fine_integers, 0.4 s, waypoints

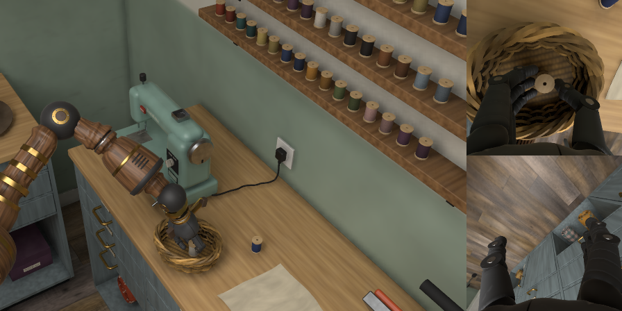R 700 -235 844, 0 0 -100, 0 100 0, 126, tips 0 -75 145, 23 74 147, 0 74 147, -23 74 147. L 525 544 930, 20 21 -96, 80 -60 4, 29, tips 0 24 145, 23 -19 146, 0 -22 147, -23 -19 146. Camera 766 -541 2202, -10 76 -64, 98 17 5
69959,-23526,84376,-34,31414,-13,12610,0,-7530,14509,2303,7362,14674,0,7362,14674,-2303,7362,14674,52459,54399,93033,-26939,-13576,-4141,2880,0,2420,14536,2303,-1885,14609,0,-2229,14679,-2303,-1875,14607

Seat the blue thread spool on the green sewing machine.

69880,-23720,84327,12,31421,-12,12610,0,-7529,14510,2303,7361,14675,0,7361,14675,-2303,7361,14675,52589,54346,92983,-27001,-13601,-4060,4758,0,3424,14536,2303,-3117,14709,0,-3155,14675,-2303,-3107,14707
